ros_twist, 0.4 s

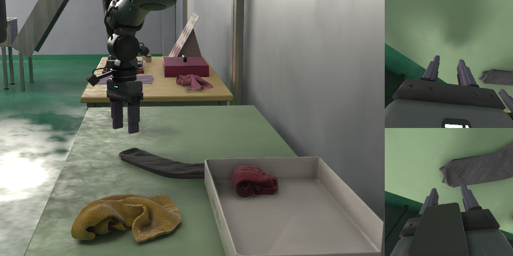R 375 8 885, 0 0 -100, 40 -92 0, 58. L 422 234 917, 0 0 -100, 31 -95 0, 44. Base. Camera 31 -1506 1260, 32 92 -24, 94 -33 0

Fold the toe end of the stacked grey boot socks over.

right_twist: {linear: {x: 0.022, y: 0.023, z: -0.113}, angular: {x: -0.10, y: -0.04, z: 0.08}}
right_gripper: {position: 0.061}
left_twist: {linear: {x: 0.000, y: 0.000, z: 0.000}, angular: {x: 0.00, y: 0.00, z: 0.00}}
left_gripper: {position: 0.044}
cmd_vel: {linear: {x: 0.000, y: 0.000}, angular: {z: 0.000}}
